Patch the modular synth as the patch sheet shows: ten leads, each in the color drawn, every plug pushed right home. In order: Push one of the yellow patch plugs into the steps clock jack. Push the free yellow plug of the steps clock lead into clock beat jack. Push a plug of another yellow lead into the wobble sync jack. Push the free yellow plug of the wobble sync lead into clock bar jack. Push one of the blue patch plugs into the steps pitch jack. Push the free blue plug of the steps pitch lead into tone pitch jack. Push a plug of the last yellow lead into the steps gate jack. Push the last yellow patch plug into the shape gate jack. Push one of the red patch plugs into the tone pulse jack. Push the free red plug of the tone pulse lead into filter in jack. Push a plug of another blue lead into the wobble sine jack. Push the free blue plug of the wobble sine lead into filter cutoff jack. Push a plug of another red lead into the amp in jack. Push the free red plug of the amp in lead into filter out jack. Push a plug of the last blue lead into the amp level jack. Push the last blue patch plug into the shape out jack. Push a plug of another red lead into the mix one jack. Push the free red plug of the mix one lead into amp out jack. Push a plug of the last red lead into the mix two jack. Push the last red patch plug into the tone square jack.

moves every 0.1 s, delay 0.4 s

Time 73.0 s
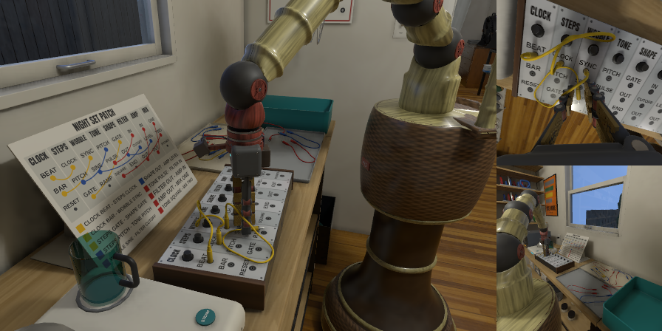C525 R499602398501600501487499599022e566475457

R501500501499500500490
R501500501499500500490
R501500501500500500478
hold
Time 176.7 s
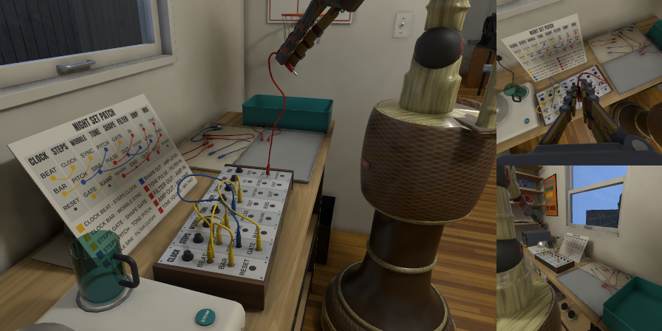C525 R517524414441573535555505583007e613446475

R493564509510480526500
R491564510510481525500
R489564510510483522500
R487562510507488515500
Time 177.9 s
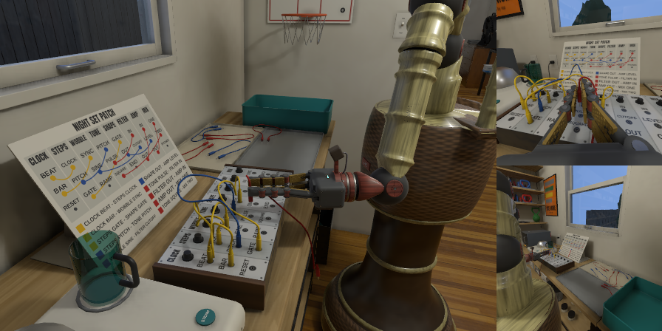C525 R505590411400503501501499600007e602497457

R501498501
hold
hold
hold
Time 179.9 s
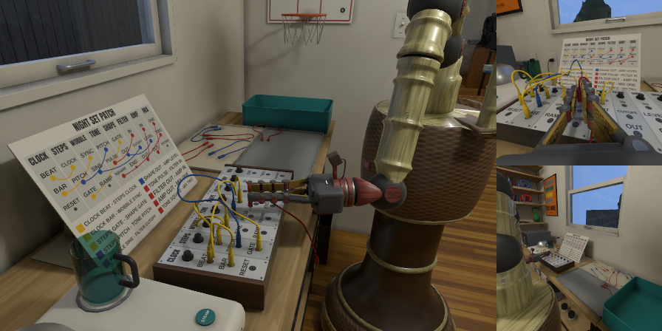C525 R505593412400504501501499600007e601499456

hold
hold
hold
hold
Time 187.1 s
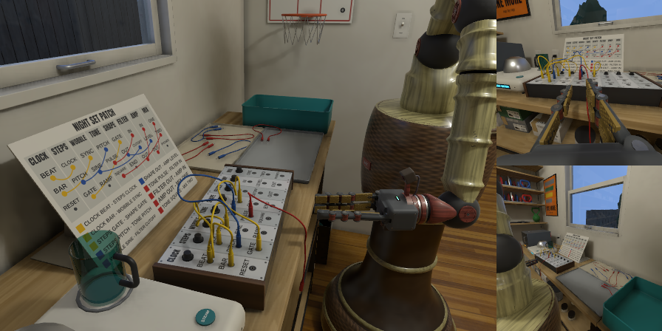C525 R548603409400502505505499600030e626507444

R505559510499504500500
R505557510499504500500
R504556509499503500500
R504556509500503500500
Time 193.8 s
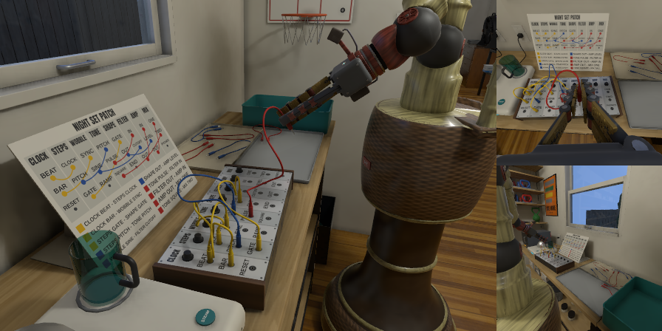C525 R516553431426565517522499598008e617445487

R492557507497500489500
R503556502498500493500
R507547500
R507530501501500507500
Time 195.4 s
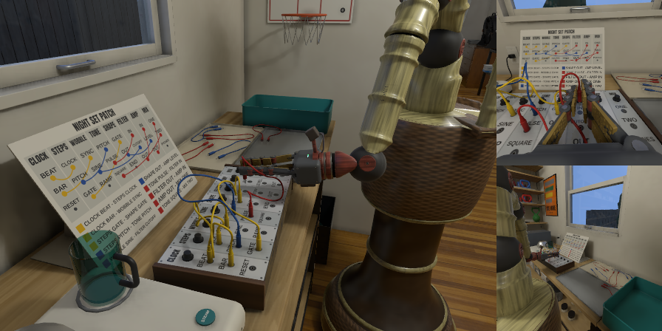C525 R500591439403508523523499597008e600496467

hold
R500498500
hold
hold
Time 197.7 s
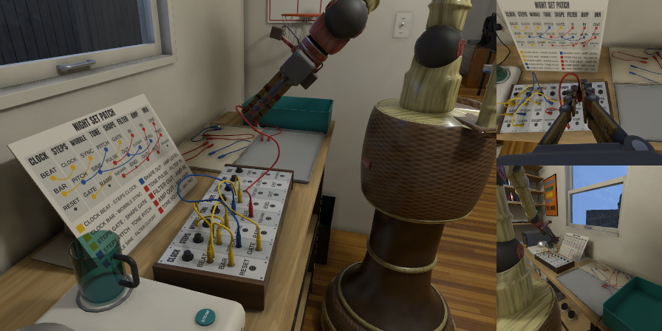C525 R502555443438577515522499598008e609442492

R500474503496499487500
R501486502
R502493501500500499500
hold
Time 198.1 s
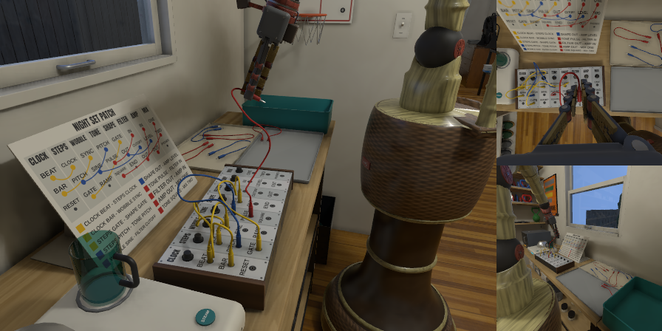C525 R501542444471595507522499598008e602435494

hold
hold
hold
Re493499496
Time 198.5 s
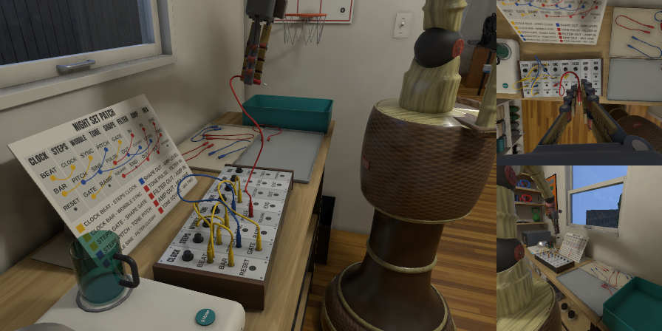C525 R501535445482598504521500598008e599434495

R502499503
hold
hold
hold
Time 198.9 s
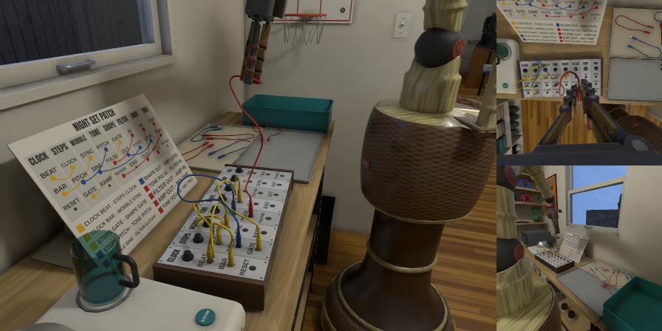C525 R501535445482598504521500598008e599434495

hold
R502502507
R503507515
R504518531
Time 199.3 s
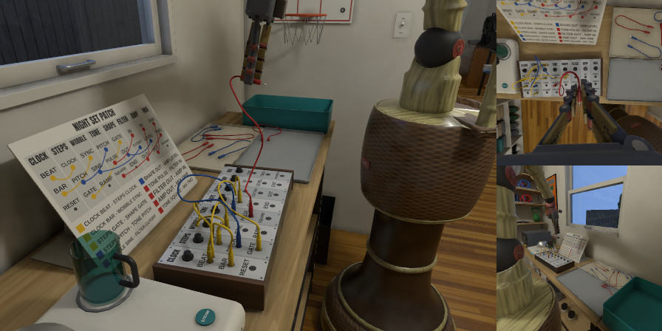C525 R501535445482598504521500598008e599434495

R506528545500500501500
R506537552500500502500
R506541550501501502500
R505547543501501502500
R502552533501500502500
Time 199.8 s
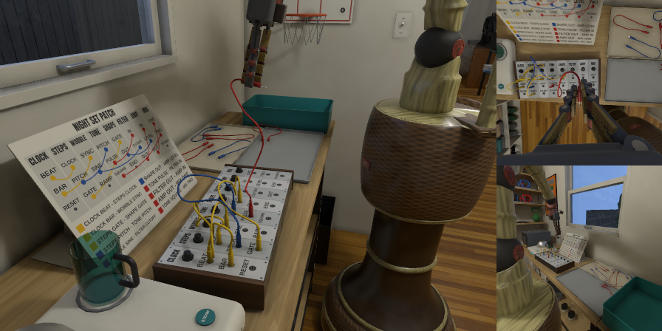C525 R502541453482598504521500598008e600433499

R497554514501500502500
R491551493501500502500
R486536467501500503500
R485521450501500504500
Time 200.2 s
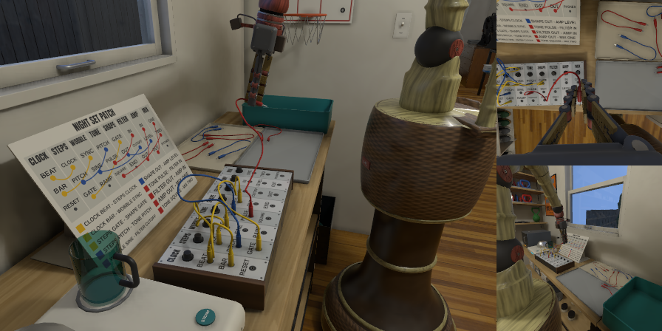C525 R503559472480598504521500598008e598436504

R490510452503500512500
R496509465505499521500
R501506476505499526500
R502504483505499526500
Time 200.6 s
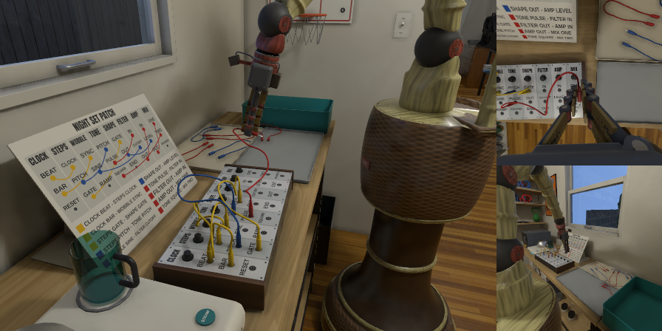C525 R499577469478597505521500598008e590443499

R500504486505500525500
R499505487506500526500
R500506485507500531500
R502507483508500536500
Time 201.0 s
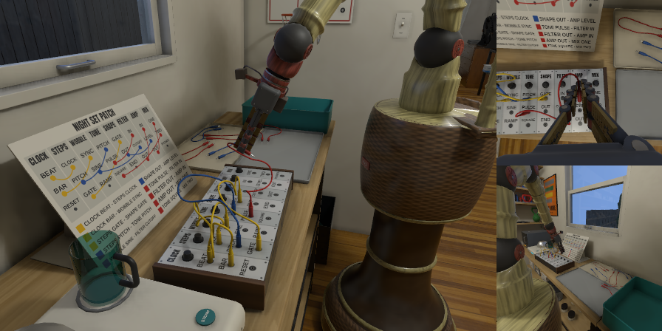C525 R497582454456589511521498598008e593449489

R504507482509499539500
R504507483509499539500
R507510486507499535500
R509513490505499529500e488559465
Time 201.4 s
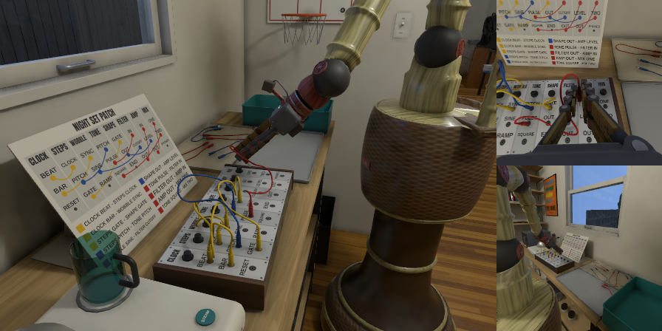C525 R496584448427566518522498598008e601463485

R510510494503499518500
R507506497502499508500
R504499498e496508492
Re496504494
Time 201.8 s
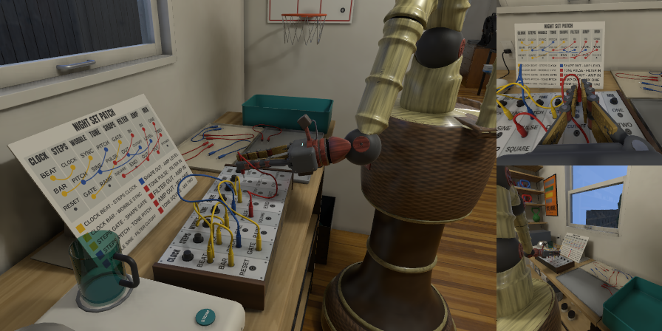C525 R498590441404515523523499597008e601494469

R501498500
hold
hold
hold
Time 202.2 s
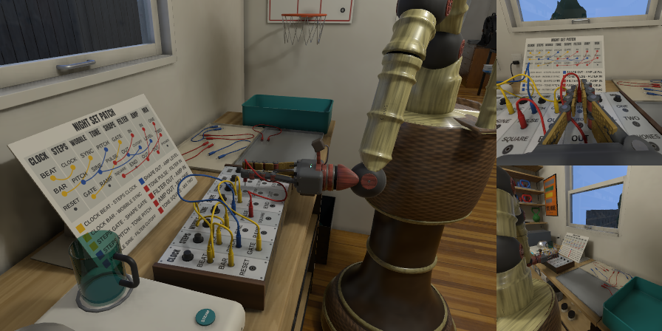C525 R501592439402503522522499598008e599498466

hold
hold
hold
R501501501
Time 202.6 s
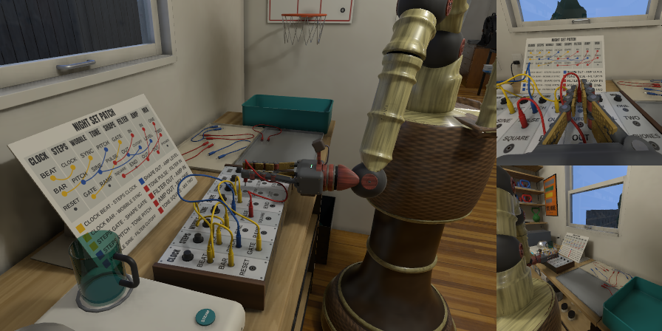C525 R501593439402504522522499598008e599499466

R501505501
R501507501
R501506501
R501505501
R501504501
R501505502
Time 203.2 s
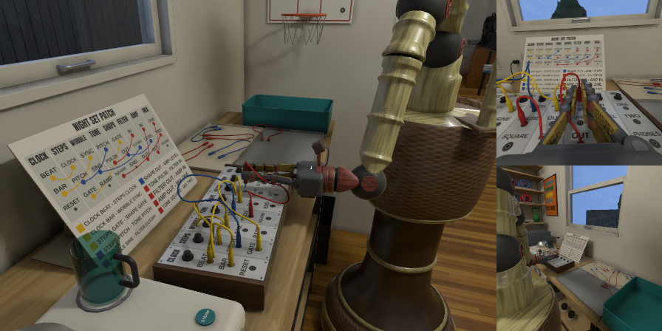C525 R501594439402504522522499598008e599500465

R501507502
R501509501
R501508500
R501509501
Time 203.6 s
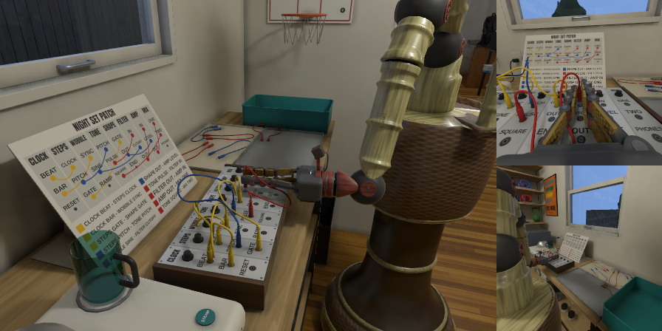C525 R500597439402503522522499598008e598502464

R501511501499499499500
R502510500
R502506500
hold
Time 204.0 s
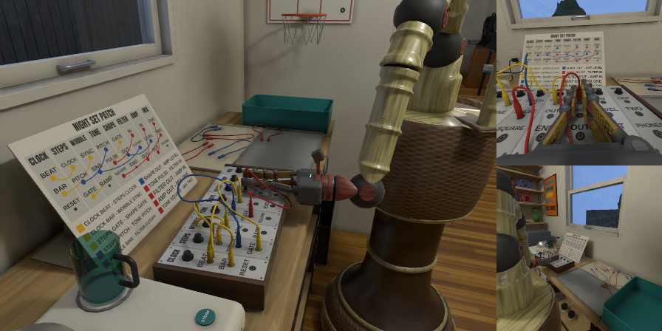C525 R500599440403502522522499597008e598505464

hold
R502502500
R502499500499500498510
R502499500499500498509
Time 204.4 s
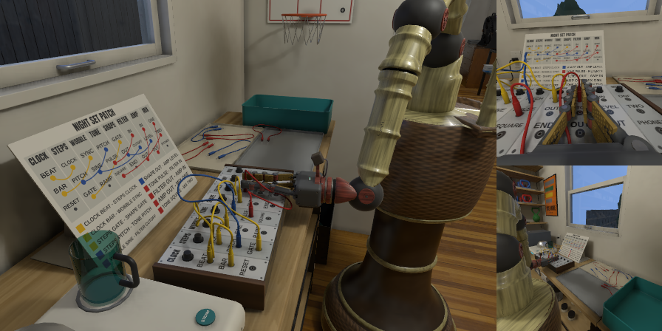C525 R500600440402501522522499598008e597506463

hold
hold
R503498500499499500500
hold
R501497502499500499500
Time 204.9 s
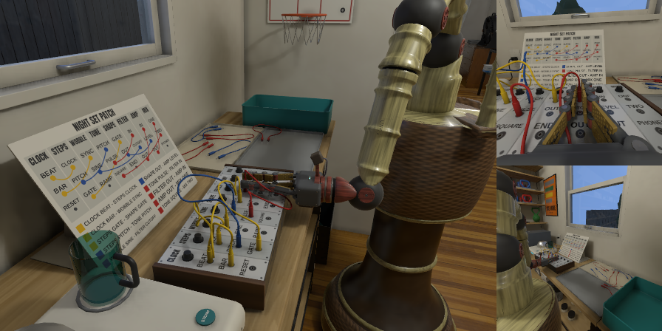C525 R500600440403503522522499597008e597505463

R503496502498500494500
R507494501497500487500
R512491501495500479500
R515488502493501473500
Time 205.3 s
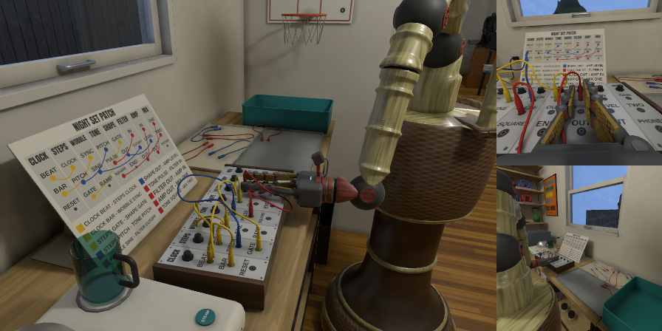C525 R501600439402503521521499598017e598505463

R517485503492501468500
R519484502492501465500
R520482498491500464500
R520482495491500464507
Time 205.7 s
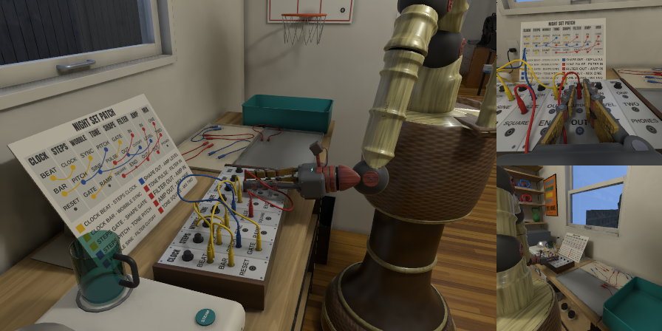C525 R503599439404520521521499598017e601493467

R518484492491500467500
R516488491492501470500
R515491491493501472500
R515493491494500473500
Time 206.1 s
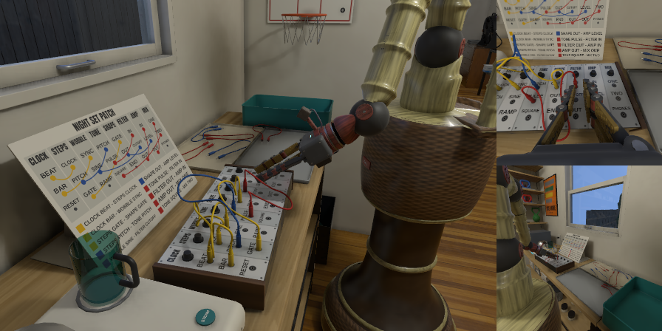C525 R512593440428568516521500598017e604461479

R515496492494500474500
R514498492494500476500
R513500492494500479500
R510501494496500485500
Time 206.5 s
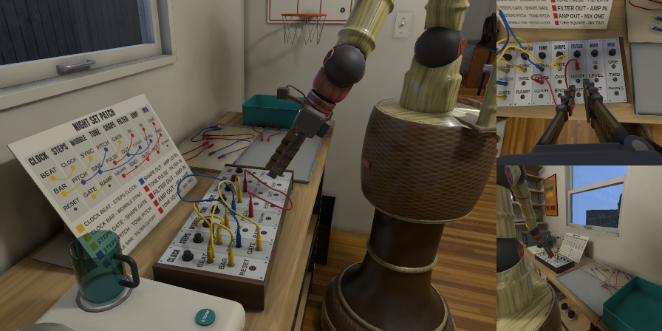C525 R517589437458590510522500598018e599449480

R506501497498500492500
hold
hold
hold
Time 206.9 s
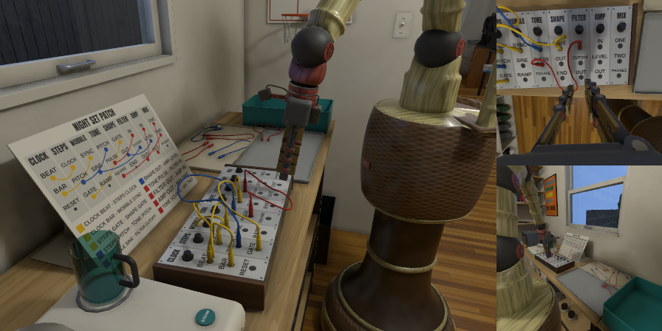C525 R523588432492600502522500598024e589447480

hold
hold
R500500501
hold
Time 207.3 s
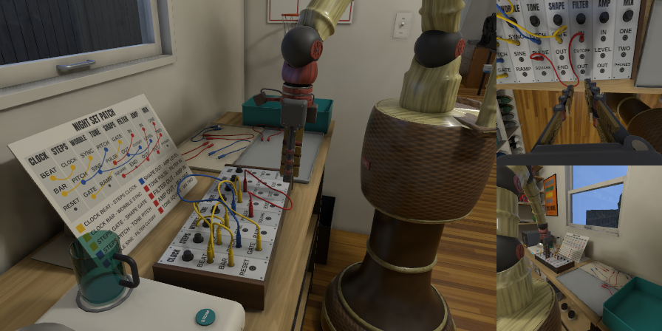C525 R524588432496600501522500598024e588448480

hold
hold
R496499501
R490503500500499500500
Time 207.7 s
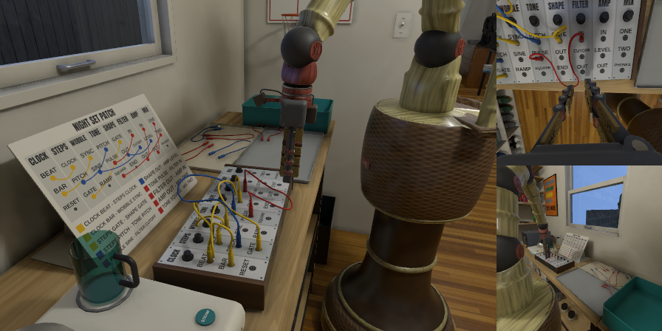C525 R524589432496600501522500598024e588448479

R491518500
R495531500
R500529501
R500516501
hold
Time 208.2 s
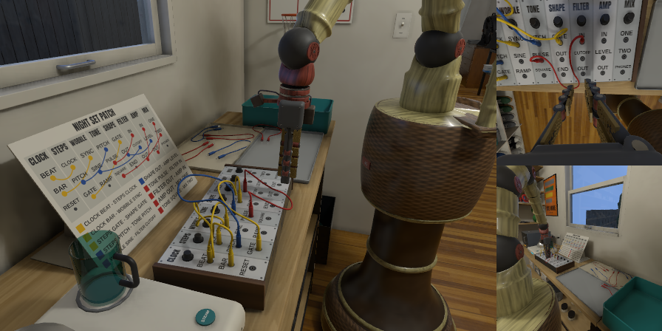C525 R521590431496600501521500598024e585451478

hold
hold
R501499501
R501499501499500500476
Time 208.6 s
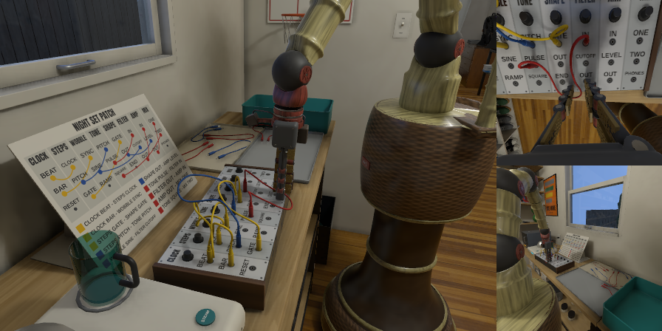C525 R520600431497600501521500598024e582455476

hold
hold
R501498501
hold
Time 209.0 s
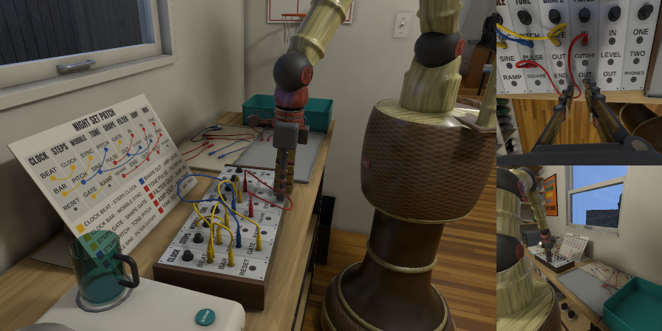C525 R520601431496600501521500598024e581456476

hold
hold
hold
hold
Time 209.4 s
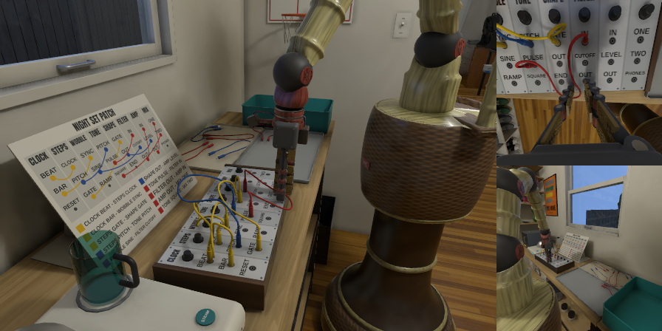C525 R520601431496600500521501598017e581455476

hold
hold
hold
hold
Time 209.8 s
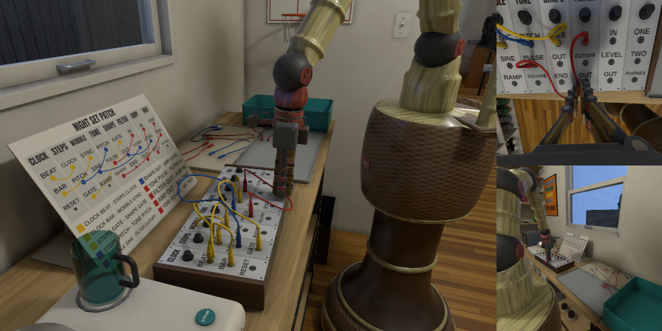C525 R520601431496600500521501598002e581455476

hold
hold
hold
hold
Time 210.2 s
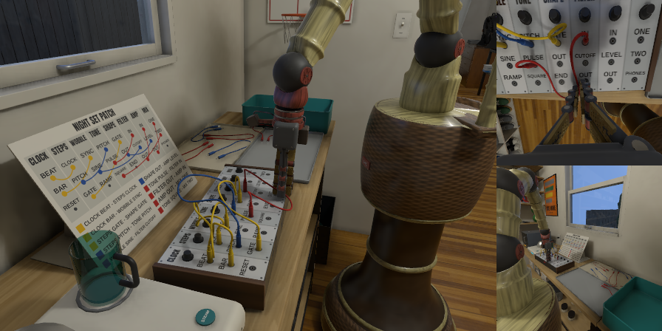C525 R520601431496600500521501598001e581455476

R501497501
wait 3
R501494501
R501486501
R500471502500500499500
R497458502500500498500
R490451504499500496500
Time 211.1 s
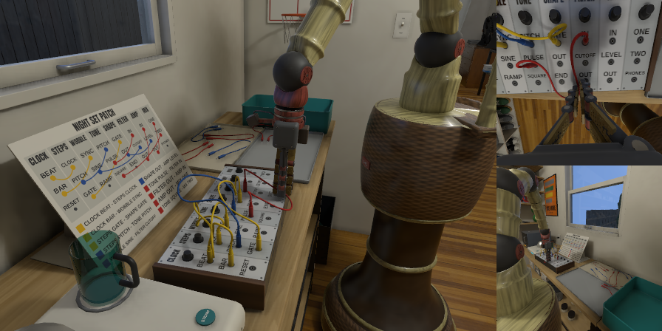C525 R520600431496600500521501598001e582455476

R483453506499500495500
R473458507499500495500
R465466509499500495500
R459475510499500495500
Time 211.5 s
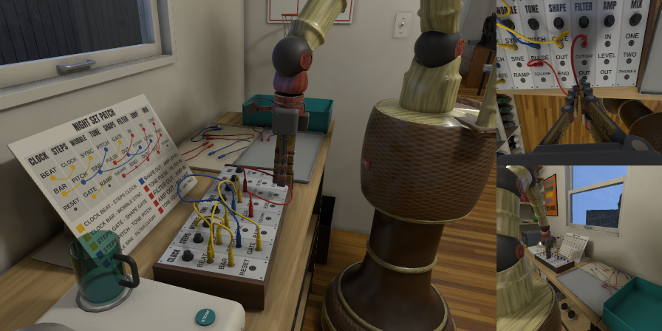C525 R520591432497600500521500598001e585450479

R455484511499500495500
R453494511499500495500
R453504511499500496500
R456515510499500496500
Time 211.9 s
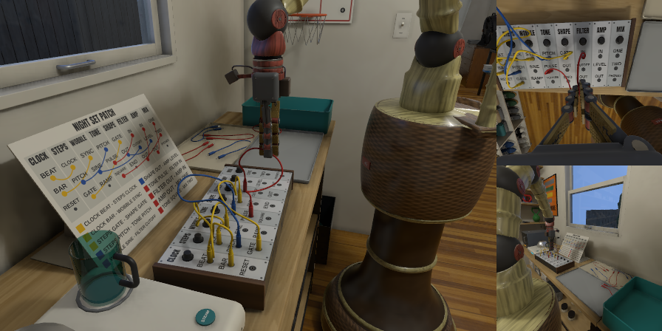C525 R510574434504600499521500598001e582448483

R460523509499501497500
R467526507499501498500
R475523505499500499500
R484513504
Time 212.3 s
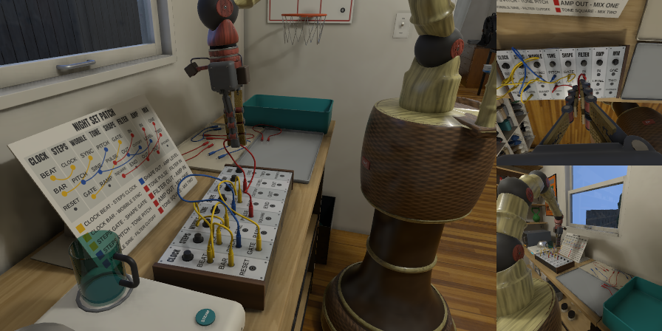C525 R488572438513599498521500598001e563462483

R490505503499500503514
R493498502
hold
hold
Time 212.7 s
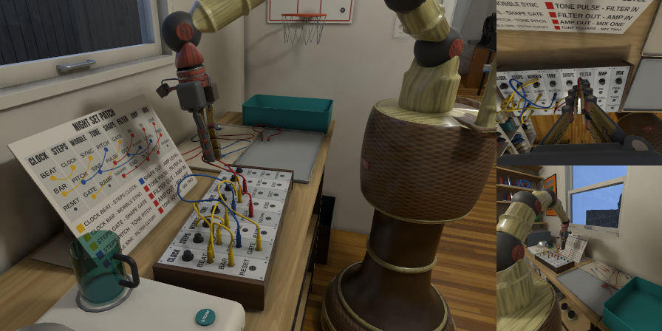C525 R476583439519598497521499598001e553477483

hold
hold
R503496501
R502492501
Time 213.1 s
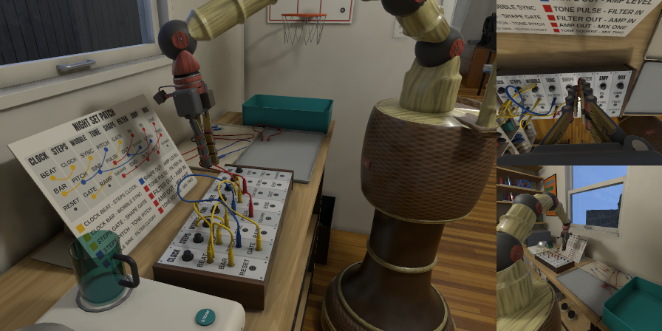C525 R475585440519598496522500598004e552478483

R500488501
R498484502500500500500
R498481502
R499480502
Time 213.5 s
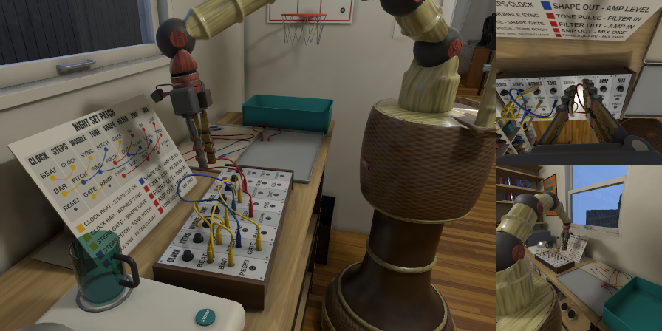C525 R473584440517599496522500598015e553476483

R499482502
R500488502
hold
hold
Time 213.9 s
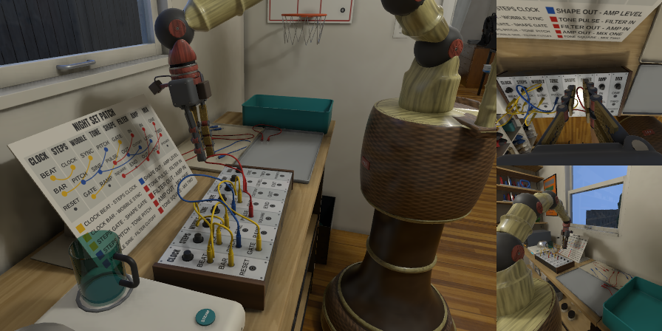C525 R472579440517599496522500598015e553475484

hold
hold
R502492503500500500508
R501484507500502500500
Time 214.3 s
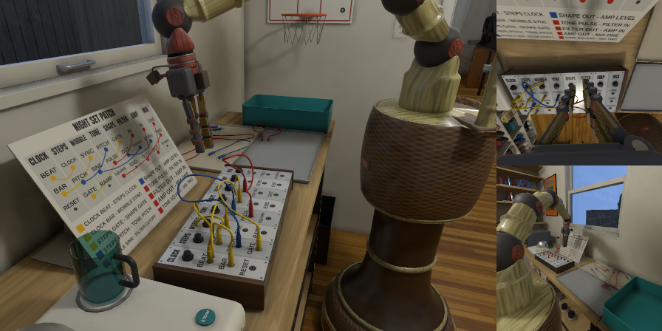C525 R472574440517599496522500598016e553474484

R500468517501509501500
R499458529502519501500
R497466546503530501500
R496487559503538501500
